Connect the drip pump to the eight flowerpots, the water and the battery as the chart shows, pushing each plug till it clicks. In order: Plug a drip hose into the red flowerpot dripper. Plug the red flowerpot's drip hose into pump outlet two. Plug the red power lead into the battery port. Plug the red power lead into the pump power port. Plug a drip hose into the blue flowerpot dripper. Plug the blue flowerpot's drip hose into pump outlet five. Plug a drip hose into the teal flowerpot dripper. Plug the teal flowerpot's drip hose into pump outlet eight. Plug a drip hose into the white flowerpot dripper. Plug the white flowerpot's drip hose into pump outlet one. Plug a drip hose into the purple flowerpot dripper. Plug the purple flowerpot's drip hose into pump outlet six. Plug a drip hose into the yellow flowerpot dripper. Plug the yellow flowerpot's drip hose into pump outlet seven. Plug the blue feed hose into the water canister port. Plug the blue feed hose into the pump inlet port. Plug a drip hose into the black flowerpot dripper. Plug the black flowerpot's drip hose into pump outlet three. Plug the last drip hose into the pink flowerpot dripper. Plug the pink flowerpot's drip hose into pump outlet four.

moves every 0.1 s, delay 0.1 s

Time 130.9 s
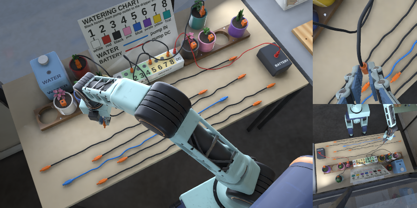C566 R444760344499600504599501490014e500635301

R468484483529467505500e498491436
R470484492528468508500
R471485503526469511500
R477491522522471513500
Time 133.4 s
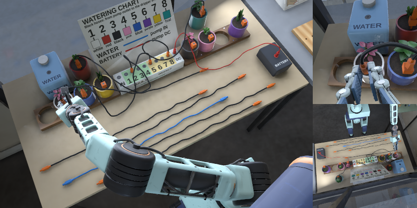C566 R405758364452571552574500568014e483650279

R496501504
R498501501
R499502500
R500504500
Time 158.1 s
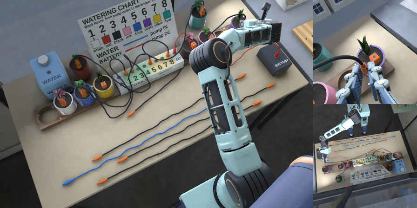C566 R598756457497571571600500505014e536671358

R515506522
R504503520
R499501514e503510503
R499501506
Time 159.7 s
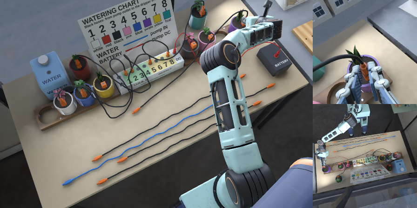C566 R603763467497569573600500504014e545680362

hold
hold
R500505500
R500499500
R500498500
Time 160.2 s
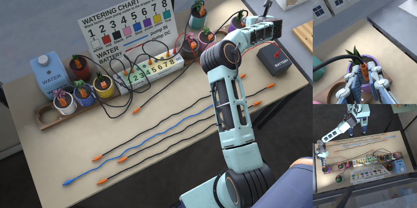C566 R603763467497570572600500504014e545680362

hold
hold
hold
R500498500500500500510
R500498500500500500507
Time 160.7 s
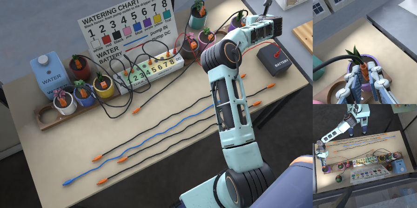C566 R603762467497571571600500504014e545679362

hold
hold
R500494498e497498499
R500480494e493489496
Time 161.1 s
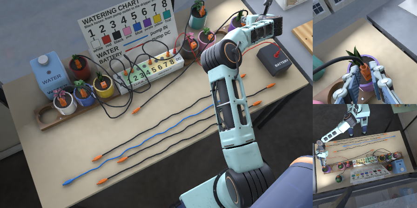C566 R603762467497571571600500504021e545679362

R500466486e490477492
R501457476e487466487
R500464463500500500503e483465484
R495485449e479469482
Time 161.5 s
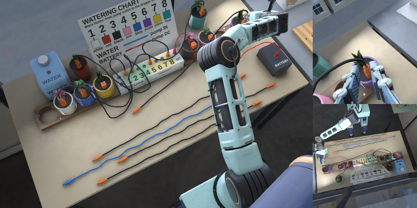C566 R603749461497570571600500504021e541670359

R485499443499499500500e475474480
R472499445499497500500e472475477
R464499451499487500500e482478481
R465502459499474500500e504488495
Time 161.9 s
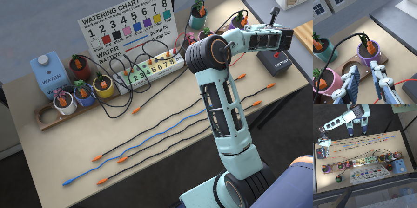C566 R596744438496570571600500506024e530657350

R471504468498464500500e523498508
R475505475497457500500e534506516
R477505479496454499500e536514519
R478505481496454498500e530519518
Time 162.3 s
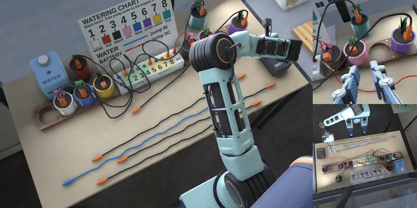C566 R583745424464571560586499552024e536655351

R477504482497454497500e523520515
R475504483497454496500
R474504483497456495500e512510507
R474505484498457494500e507502502
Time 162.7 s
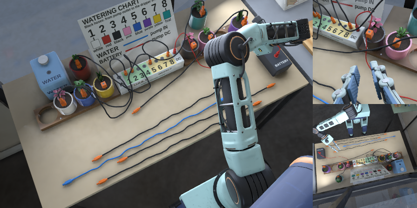C566 R572747416439576522533499594024e545662357

R472504484501456493500e498500500
R471503485502456492500
R469503485503457491500
R468505485505457491500
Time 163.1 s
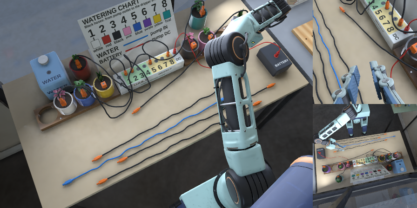C566 R561748409447583482468499595024e544663357

R467505485507457492500e455500485
R468504485508458492500
R468505484510458493500
R468504484512458495500
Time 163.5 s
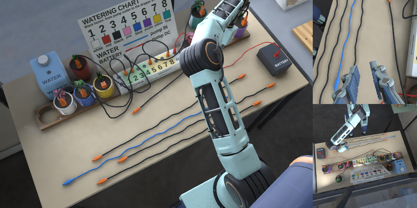C566 R546750403477591466417500555024e525663351

R469505484514458497500e456479457
R469505484514459499500e462477453
R470506484515459501500e473473452
R471506485516458503500e485469454
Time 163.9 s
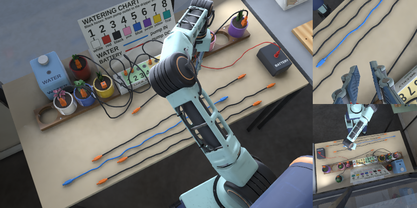C566 R532753396500598479400499495024e506653333

R472506486515458506500e498466461
R473507488514459509500e512465472
R475508489513460512500e525466484
R475508489512460514500e535471497
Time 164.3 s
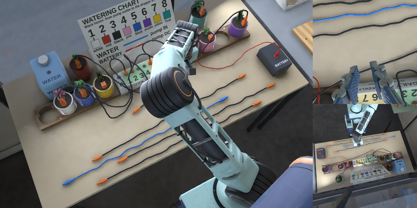C566 R520756390497600502423499437024e505639316

R476509490510460516500e540479512
R477510492507460518500e538491525
R477510494505460520500e532505535
R477512494502460522500e526519544
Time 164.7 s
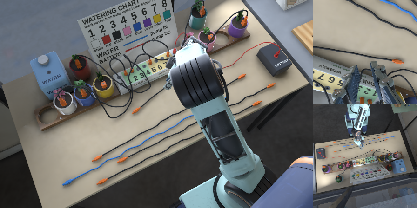C566 R509760385471595508473500404024e520630319

R475515495498461522500e518533550
R472519495495462522500e511547553
R469526492494467520500e504554547
R466534487494475515500e496554536
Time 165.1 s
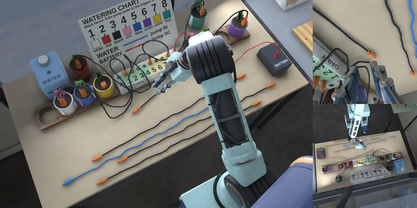C566 R498766383445581481532499405024e528643339

R468536485495484509500e491546524
R477531488e491530512
R488520493e494514504
R496508497
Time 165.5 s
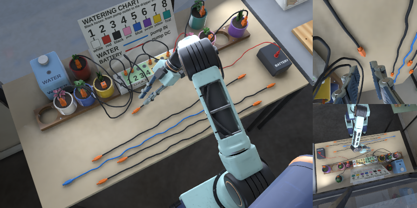C566 R485780378441571461555500417024e525662350

hold
hold
hold
R494508497500497500500
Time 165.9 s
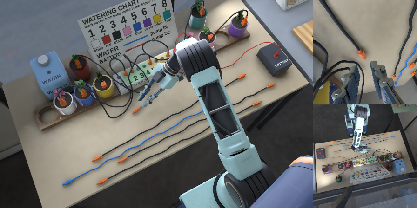C566 R484782377441571462555500416024e525663351

R487515493500494500500
R486520492500493500500
R489521493500493500500
R494519495
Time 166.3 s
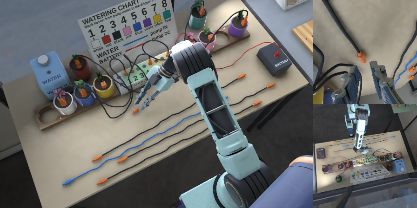C566 R480788375444571457560500420024e522668351

R497514498
R499509500
R500506500
R500503500
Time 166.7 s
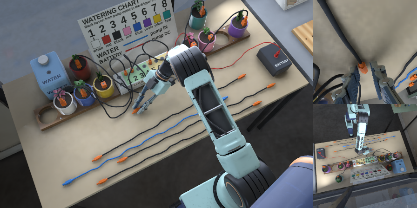C566 R478794374445571455563500422024e521674353

hold
R500502501500500500490
R500502501500500500490
R500502501501500500490
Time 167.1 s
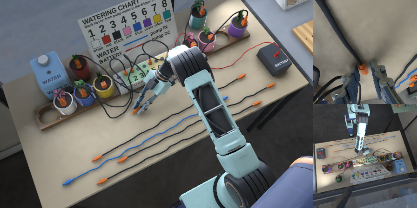C566 R478795374445570455563500422022e521675353

R500501500500500500482
hold
hold
hold
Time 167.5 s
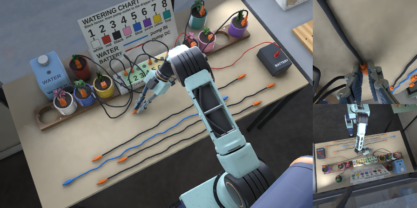C566 R478795374445570455563500422012e521675353

hold
hold
hold
R500490500e496491495
R500477500501499499500
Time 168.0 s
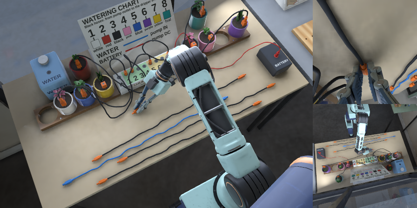C566 R478795374445570455563500422012e521675353

R499461500506494494500
R500452501512488488500
R501449500518481482500
R504452500523477479500e469451440
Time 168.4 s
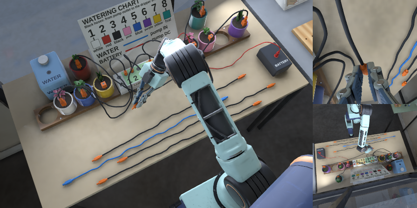C566 R478777374459582460572502431012e517660345

R508456501526477481500e475455436
R513458503529476483500
R520463504530476485500
R525468507531476487500
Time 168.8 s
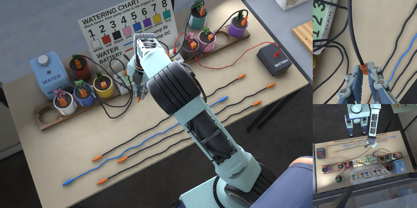C566 R482759375493599489592502460012e507639318

R528477513532477491500
R528487520533476494500
R524502525532477496500
R519514529532478498500
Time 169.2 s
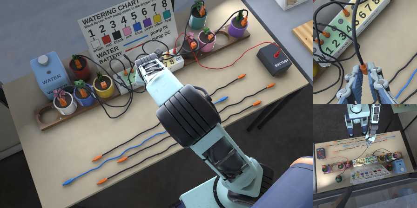C566 R494750381500594535600502495012e512625297

R514522535530480501500e485516520
R509528539526482504500e473533536
R501532542516487504500
R496529545
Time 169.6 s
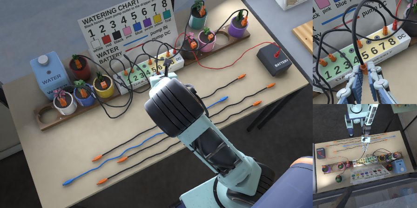C566 R499761396484572567597500523012e506631304

R495522540
R495514529
R496507516
hold
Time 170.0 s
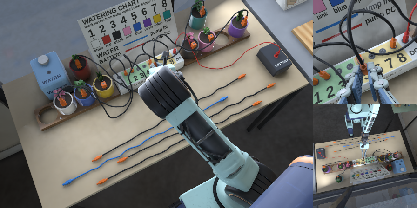C566 R497769411482571568597501525012e502644318

hold
R501500500
hold
hold
R501500509501500500500
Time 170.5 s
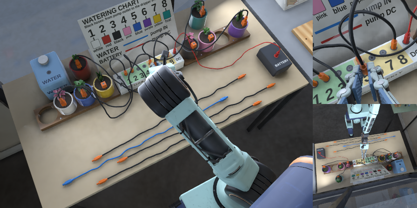C566 R497769412482570569597501525012e502645319

R502500520503500501500
R503501526
R502501526
R501505517
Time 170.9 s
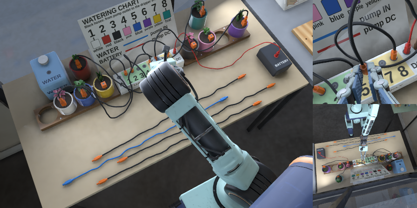C566 R497769421481569570597501525012e503647323

R501511506
R500513500
R500511499
R500506501
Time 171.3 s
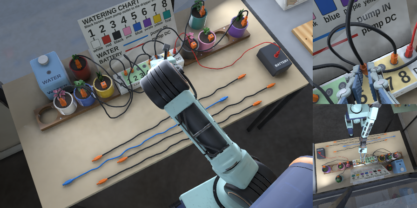C566 R498774423481569570597501525012e503651327

R501502502
R502500504
R502500506
R502500505
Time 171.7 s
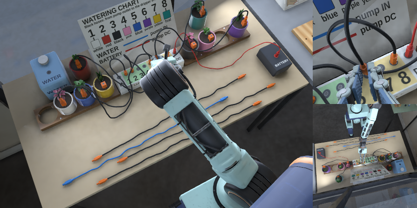C566 R498775425481568570597501525012e502653328

hold
R499499498
R498500496
R499500497
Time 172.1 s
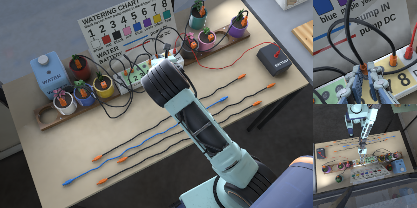C566 R498775425481569570597501525012e503653329

R500501498
R500502500
R500504500e501502504
R500507500
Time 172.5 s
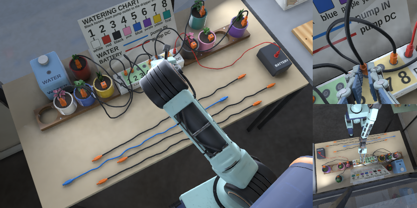C566 R498775424481568570597501525012e502653328

R500509500
R500511500
R500511499
R501513499
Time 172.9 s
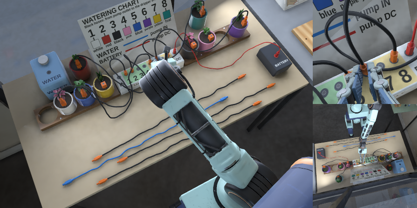C566 R498777424481568571597501525012e502655330

R501515499
hold
R501511499
hold
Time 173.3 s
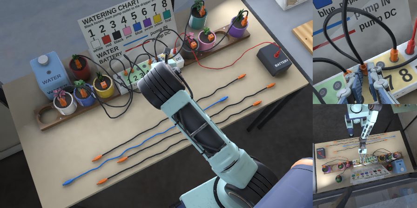C566 R498779424480567572597501525012e501657330

hold
R500504500
R500499500
R500498500
R500498500
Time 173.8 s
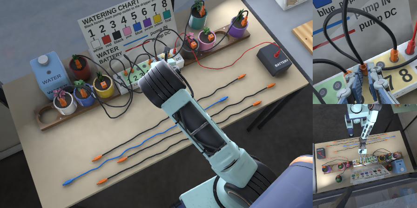C566 R498778424481568570597501525012e501656330

hold
hold
R500498500500500500510
R500498500500500500509
hold
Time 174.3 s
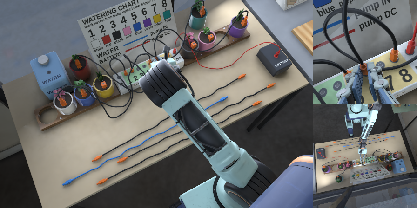C566 R498778425481569570597501525014e502656330

hold
R501496495
R503487489
R506477478
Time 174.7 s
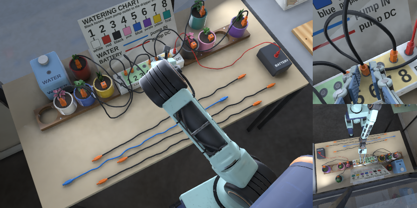C566 R498777424481569570597501525021e502654329

R510470464
R507467454497502499503e511458463
R500467449491505498500
R490472450484509497500
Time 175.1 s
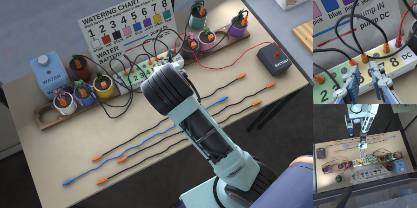C566 R501765410482570569597501524023e505640318

R480478451477512496500
R471483453473514496500
R467485455472515497500
R464489455471515499500e506498504
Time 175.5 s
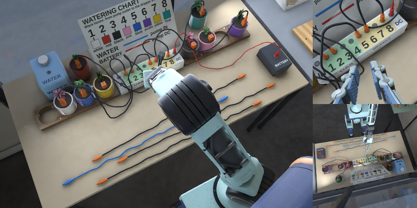C566 R494755389495588547600501508024e514625302

R463492456471514501500e499505512
R462496458472514503500e495511518
R461499458471515504500e493515524
R461505459471515506500e491519528
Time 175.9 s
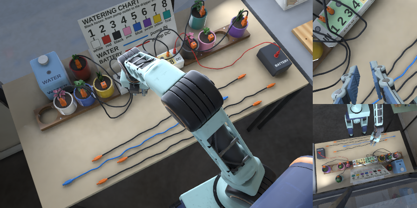C566 R478751370501600509599501486024e514626306

R461510461472514508500e492522530
R461515463473514510500e493525532
R460519464473515511500
R463525465474515512500
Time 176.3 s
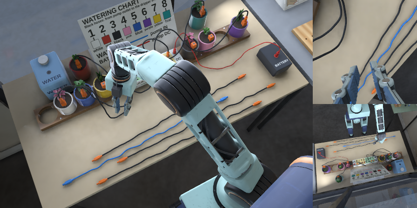C566 R462755353488595470594501465024e511635317

R465531465475514513500
R470536467481512512500
R475542468488508508500e492534522
R482541472493505505500e488531513
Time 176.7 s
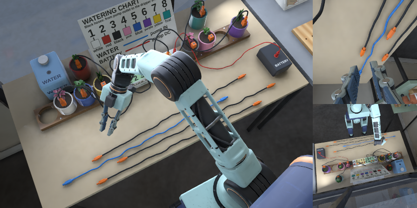C566 R447767338466576445585500447024e509649332

R489533480
R495521489
R498509496
hold
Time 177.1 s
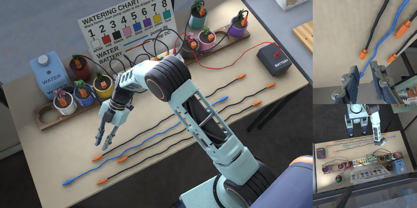C566 R442782329460571441583500444024e505660335

hold
hold
R495507488500512500500
R490515477500525501500
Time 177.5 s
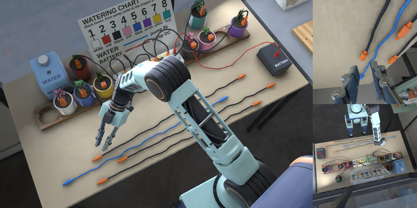C566 R441782329458571443581501442024e505660336

R491520479500529500500
R494522488500527499500e514506515
R497520494500517499500e507511512
R500515497500507500500e501511507
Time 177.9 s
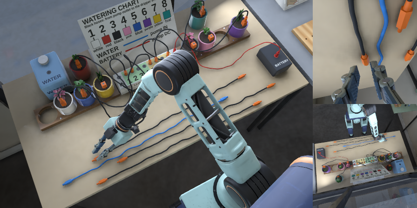C566 R437791320440570462553500415024e510659340

R500509500e499508504
R500506500
R500503499
R501502499500500500476
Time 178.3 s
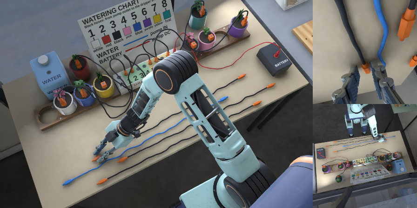C566 R437794320438570464551500414024e510663342

hold
hold
hold
hold
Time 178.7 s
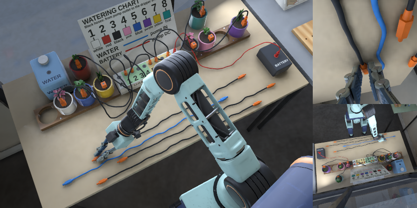C566 R437795320438570464551500414014e510663342

hold
hold
hold
R500489500
R499474501501499498500
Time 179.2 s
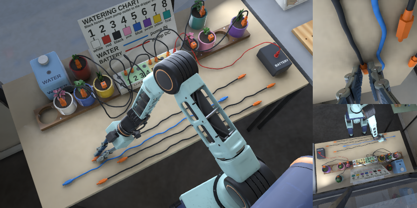C566 R437794320438570464551500414014e510663342

R499458502505491492500
R498450504510483486500e482446439
R497449508515477482500e474453423
R498451511520472479500
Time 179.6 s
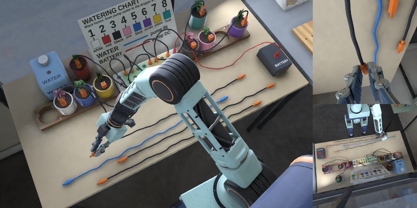C566 R437776322455581463565501424014e508646328

R502455517525470479500
R505458522529470481500
R508464526530471485500
R509468530531470488500
